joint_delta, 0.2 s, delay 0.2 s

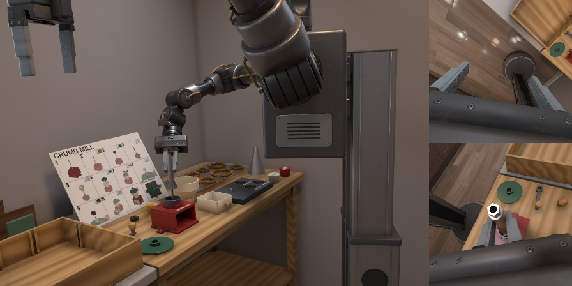R joints 84 52 -100 105 -44 25 -131, 476 -192 199, -11 71 -70, 99 15 0, 19. L joints -21 147 29 91 -83 51 120, 463 429 546, 0 0 -100, 0 -100 0, 110. Torso joints 817. Base. Camera 57 1052 539, 20 -96 -20, -98 -19 -6

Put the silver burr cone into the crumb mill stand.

R458485479466533485462483 L501500500501500500500500
